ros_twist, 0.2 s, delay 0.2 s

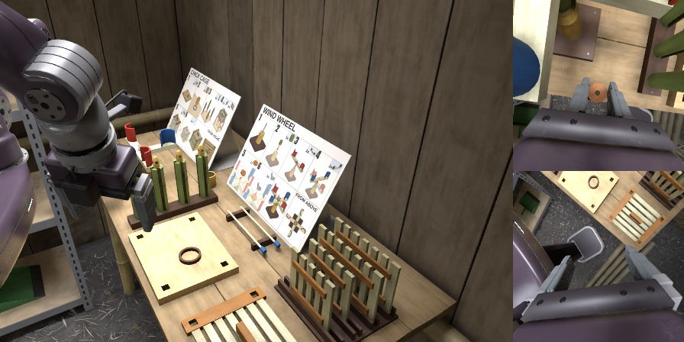R 334 -116 411, 2 32 -95, 93 -36 -10, 94. L 211 522 71, 41 14 -90, 33 -94 0, 35. Base. Camera 442 -602 747, 17 84 -51, 98 -20 -1

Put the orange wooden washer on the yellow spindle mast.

right_twist: {linear: {x: 0.000, y: 0.000, z: 0.000}, angular: {x: 0.00, y: 0.00, z: 0.00}}
right_gripper: {position: 0.094}
left_twist: {linear: {x: -0.053, y: -0.015, z: 0.211}, angular: {x: 0.00, y: 0.00, z: 0.00}}
left_gripper: {position: 0.000}
cmd_vel: {linear: {x: 0.000, y: 0.000}, angular: {z: 0.00}}
